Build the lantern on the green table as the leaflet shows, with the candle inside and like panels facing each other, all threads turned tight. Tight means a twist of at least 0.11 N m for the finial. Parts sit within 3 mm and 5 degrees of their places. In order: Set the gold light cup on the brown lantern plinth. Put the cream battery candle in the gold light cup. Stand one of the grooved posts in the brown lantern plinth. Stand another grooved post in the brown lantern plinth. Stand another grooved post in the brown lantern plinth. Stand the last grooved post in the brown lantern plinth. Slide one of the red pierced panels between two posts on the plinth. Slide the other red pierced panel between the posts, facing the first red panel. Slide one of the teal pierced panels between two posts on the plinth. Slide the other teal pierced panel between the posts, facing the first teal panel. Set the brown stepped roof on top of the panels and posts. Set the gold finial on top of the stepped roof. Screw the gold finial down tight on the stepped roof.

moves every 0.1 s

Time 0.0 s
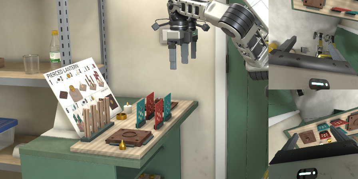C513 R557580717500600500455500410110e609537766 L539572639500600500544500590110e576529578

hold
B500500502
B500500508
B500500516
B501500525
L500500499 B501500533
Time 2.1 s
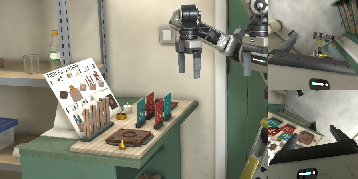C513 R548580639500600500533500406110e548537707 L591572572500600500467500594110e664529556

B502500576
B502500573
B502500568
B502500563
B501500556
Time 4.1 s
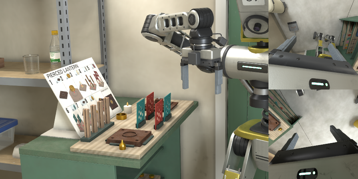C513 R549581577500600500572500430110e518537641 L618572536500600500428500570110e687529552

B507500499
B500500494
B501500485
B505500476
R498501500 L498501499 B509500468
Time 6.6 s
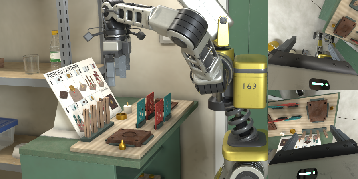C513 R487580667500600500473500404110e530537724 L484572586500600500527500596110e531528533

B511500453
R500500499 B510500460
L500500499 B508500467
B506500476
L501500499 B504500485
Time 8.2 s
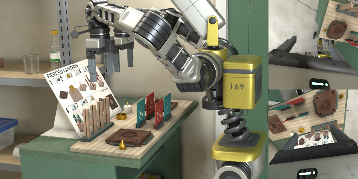C513 R488580682500600500458500409110e538537733 L472572601500600501539499592110e512530542

L496500485502495501500e509506489
L496501483502494501500e509509488
L496503481503493500500e508513486
L496504479504492500500e509515484
L497506478504492499500e509517484
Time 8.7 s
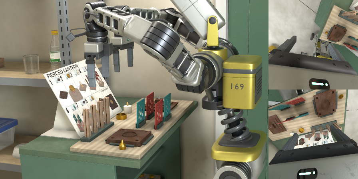C513 R488580682500600500458500409110e538537733 L470573592498600506528495596110e517536535

L497508478504492499500e508520484
L497511480505493499500e506523485
L498513482505493498500e505525486
L498516485505494497500e502527488
L498517489505496497500e499528490
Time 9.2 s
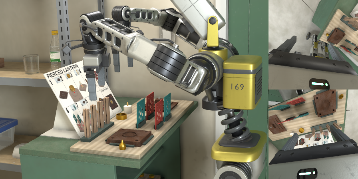C513 R488580682500600500458500409110e538537733 L470580582501599517514483598110e520549527

L498519493505497497500e496530492
L498519498504498496500e492530495
L498519503504500496500e488530499
L497519508503502497500e487527501
L497518512502503497500e484524504
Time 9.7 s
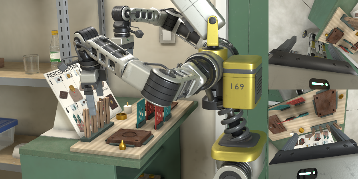C513 R488580682500600500458500409110e538537733 L468590583506597525513475596110e516564525

L497515515501504498500e481521507
L497513518500506499500e479520510
Re501499500 L497510520499507499500e478515513
L496508522498507500500e476511515
L496505523496507502500e475506516
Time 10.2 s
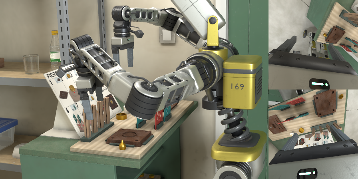C513 R488580682500600500458500409110e538537733 L466596593511597522523476594110e504574530

Re500499500 L497503522495507502500e478501517
Re500500499 L497501519495507503500e481497515
L497499517495506504500e482497515
Re500499499 L497498516495506504500e485494515
L498498514494505504500e487492514
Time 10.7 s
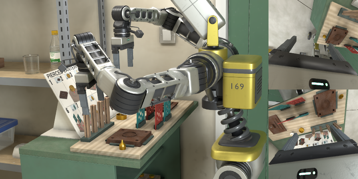C513 R488580682500600500458500409110e538536733 L464596601507599512534486593110e494572539

L498496511494504504500e489492512
L498496509495504504500e491491511
L497497507496503503500e493491509
L498497506496502503500e494492508
L499497504497502502500e496495505
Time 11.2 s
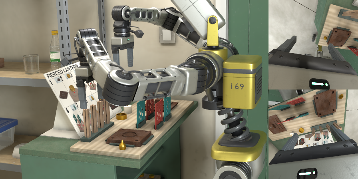C513 R488580682500600500458500409110e538536733 L463594606501600501541498591110e489568544

L499498503498501502500e498495503
Le499497502
hold
hold
hold
R499504506500503500500
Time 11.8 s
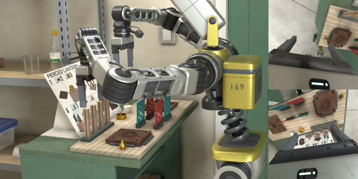C513 R488580682500600500458500409110e539536733 L462594607500600500541500591110e488567545

R498510513500507500492
R497518525500512500500
R496524535500517500494
R495529542500521500500
R495531543500522500493
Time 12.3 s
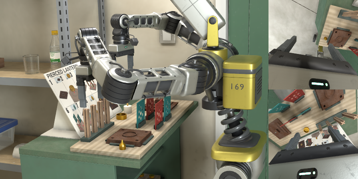C513 R485591697500600500437500422096e542542741 L462594607500600500541500591110e488567545

R495534542500522500500
R495536541500522500494
R496539537500523500500
R496543532500523500494
R497547525501522500500
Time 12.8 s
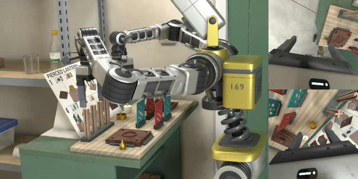C513 R483608716500600499413500451077e546552750 L462594607500600500541500591110e488567545

R498549518501521500496
R499543511500518501500e499515504
R499535506500515501500
R500524502500510500500
R500516500500505500500
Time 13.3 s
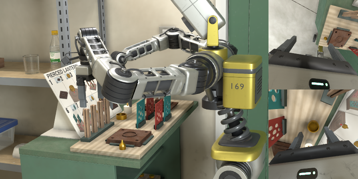C513 R481631723500600500401500483073e545560752 L462594607500600500541500591110e488566545

hold
R500502500
R500500500500500500500
hold
hold
R500504499
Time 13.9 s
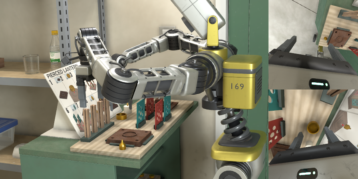C513 R481634723500600500401500486073e545561752 L462594607500600500541500591110e488566545

R500509499
R500515499
R500517500
R500515500
R500510500
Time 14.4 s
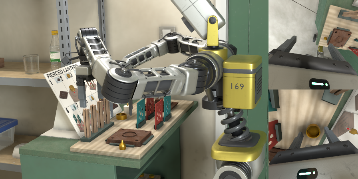C513 R481641722500600500401500486073e544565752 L462594607500600500541500591110e488566545

R500505500
R500501500
hold
R500500500500500500460
R500500500500500500460
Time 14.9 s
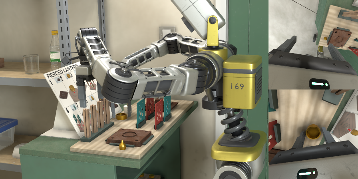C513 R481642722500600500401500486047e544565752 L462594607500600500541500591110e488566545

R500500500500500500460
R500500500500500500490
R500500500500500500490
R500500500500500500490
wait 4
R500493499
R500486498500501500500
R501476491500502500500
R502471482500503500500
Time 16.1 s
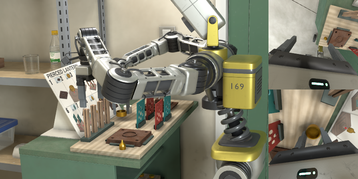C513 R482636721500600500401500487047e544563752 L462594607500600500541500591110e488566545

R503470469500504500500
R504475459500505500500
R505481453500504500500e486482483
R505485450500504500500e483485480
R505489449500505500500e481489478
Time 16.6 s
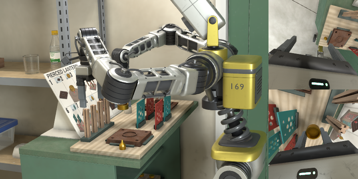C513 R485624700500600500400500495047e539554745 L462594607500600500541500591110e488567545

R505492448500505500500
R505494448500505500500
R505496448499504500500
R505500448499504500500
R505504449499505500500
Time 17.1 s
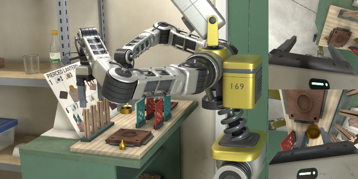C513 R489622672500600500400500504047e529551730 L462594607500600500541500591110e488566545

R504511452500505500500
R504517459500504500500
R503522471500503500500e488507476
R502523483499503500500
R501519492
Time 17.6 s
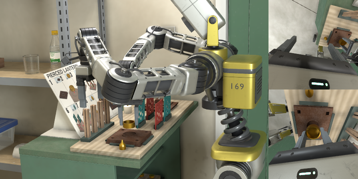C513 R491631653500600500401500511047e521554715 L462594607500600500541500591110e488566545

R500514498
R499507500
R500502500
hold
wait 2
R500501501
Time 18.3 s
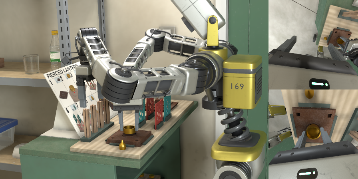C513 R491635652500600500401500512047e521557714 L462594607500600500541500591110e488566545

R499503501
R500504500
R500504500
R500503500
R500503500
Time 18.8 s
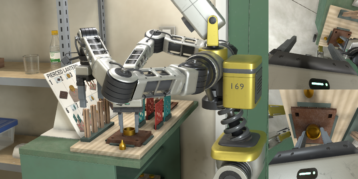C513 R491637653500600500401500512047e520558714 L462594607500600500541500591110e488566545

R500504500
R500504500
hold
L500500500
hold
hold
R500500500
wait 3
R500500500500500500517
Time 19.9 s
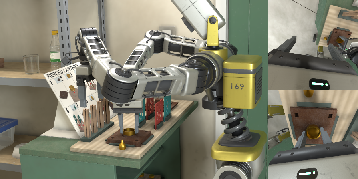C513 R491637653500600500401500512047e520558714 L463594607500600500541500591110e488566545

hold
hold
hold
R500498500
R500492500
R500482501500501500500
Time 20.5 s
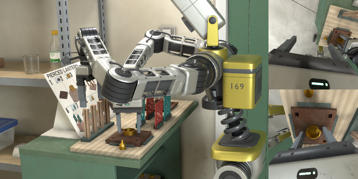C513 R491636653500600500401500512064e521557714 L462594607500600500541500591110e488566545

R500468504500502500500
R500461510500503500500
R500462517500503500500
R501468525500503500500
R501474534500503500500
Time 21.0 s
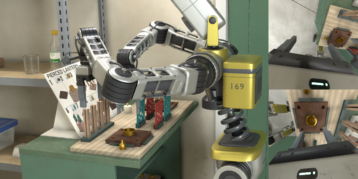C513 R491618660500600499401500516064e526548722 L463594607500600500541500591110e488566545

R500481542501503500500
R500488549501504499500
R501494553500504499500
R501500555500504500500e526501533
R501505556500504500500
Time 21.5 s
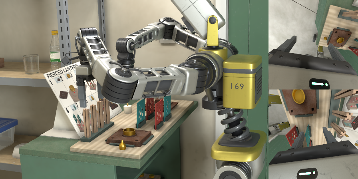C513 R490612686500600500403500523064e537547740 L463594607500600500541500591110e488566545

R500507555500504500500
R500509554500504500500
R500510554501503500500
R501511554501503499500
R501510554501504500500
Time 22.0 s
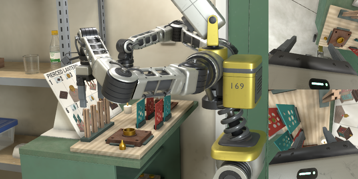C513 R489616712500600500404500529064e550552753 L463594607500600500541500591110e488566545

R501510554500504500497e519507513
R500510554500504500500
R500511550500504500500
R501515540501503500500
R501516527501502500500
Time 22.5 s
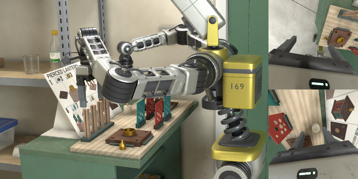C513 R488623742500600499407500536061e558557759 L463594607500600500541500591110e488566545

R500514514
R499511504500501500500
R499506500
hold
hold
